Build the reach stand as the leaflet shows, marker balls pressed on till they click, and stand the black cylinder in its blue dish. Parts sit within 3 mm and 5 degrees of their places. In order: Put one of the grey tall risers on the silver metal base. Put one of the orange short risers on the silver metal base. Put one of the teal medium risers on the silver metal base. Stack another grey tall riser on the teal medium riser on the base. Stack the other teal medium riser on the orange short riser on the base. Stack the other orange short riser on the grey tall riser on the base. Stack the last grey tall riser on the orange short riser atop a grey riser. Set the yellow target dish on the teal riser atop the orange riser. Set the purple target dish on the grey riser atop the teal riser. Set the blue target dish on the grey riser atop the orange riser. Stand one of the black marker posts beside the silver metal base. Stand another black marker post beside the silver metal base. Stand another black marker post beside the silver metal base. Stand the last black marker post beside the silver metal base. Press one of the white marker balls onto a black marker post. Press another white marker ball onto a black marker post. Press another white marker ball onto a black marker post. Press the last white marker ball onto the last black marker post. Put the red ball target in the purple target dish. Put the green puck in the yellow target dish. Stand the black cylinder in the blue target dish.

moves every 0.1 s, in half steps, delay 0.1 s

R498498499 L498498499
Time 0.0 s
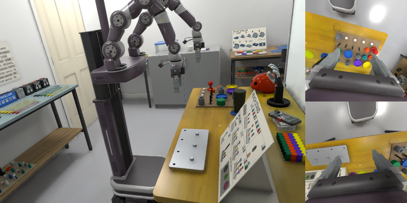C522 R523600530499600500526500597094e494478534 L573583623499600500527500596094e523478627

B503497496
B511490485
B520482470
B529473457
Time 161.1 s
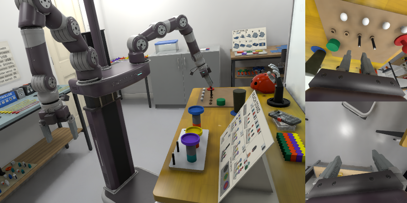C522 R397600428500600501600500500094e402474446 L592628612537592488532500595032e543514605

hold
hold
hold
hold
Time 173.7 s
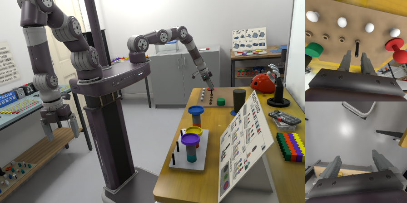C522 R398599430500600500600500500094e402474447 L597642627537592487532500595032e542530613

L498510499
hold
hold
L499498502500500500468
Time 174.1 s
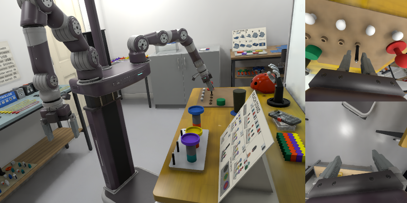C522 R398599430500600500600500500094e402474447 L597644627537592487532500595032e542533613

hold
hold
hold
L499486498
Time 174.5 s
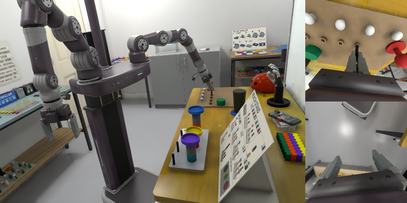C522 R398599430500600500600500500094e402474447 L597644627537592487532500595009e542534613

L497464497
L486456477
L466466443
L453480416
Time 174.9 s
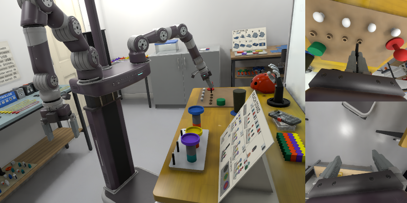C522 R398599430500600500600500500094e402474447 L595637623538592488532500595009e542526612

L445492406
L441496405
L441498405
L441498405
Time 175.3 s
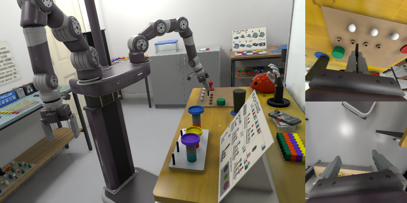C522 R398599430500600500600500500094e402474447 L584635603537592488532499595009e542516603

L442498403
L442498403
L443498405
L443498405
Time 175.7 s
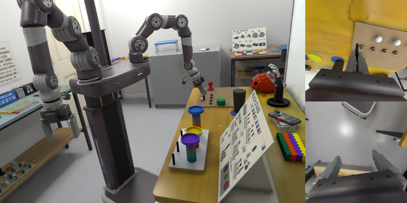C522 R398599430500600500600500500094e402474447 L571635582537592488532499595009e540513589

L443498405
L445498406
L445498406
L443498405
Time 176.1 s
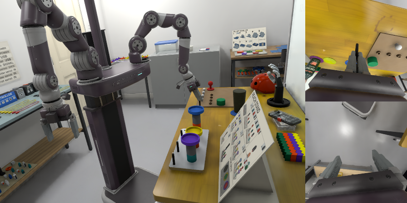C522 R398599430500600500600500500094e402474447 L559634561537592488532499595009e538511571

L443498405
L445496406
L443496405
L444498404
